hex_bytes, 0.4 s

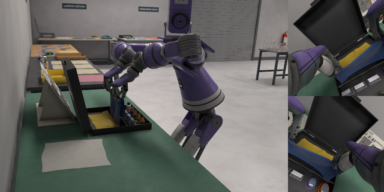R -169 405 1536, 0 100 0, -94 0 -34, 0, tips 15 41 123, 23 53 125, 6 52 124, -10 43 56. L -108 406 1372, 0 100 0, 94 0 34, 0, tips 14 -37 124, 25 -48 125, 6 -52 124, -10 -43 56. Base. Camera 556, 1 27 96, 100 -3 0

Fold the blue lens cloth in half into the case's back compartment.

8058C78E68007FE7E5FFF8008008008008008008008008008008008007FD7478EB800800800FFF800800800800800800800800800800800800800800800
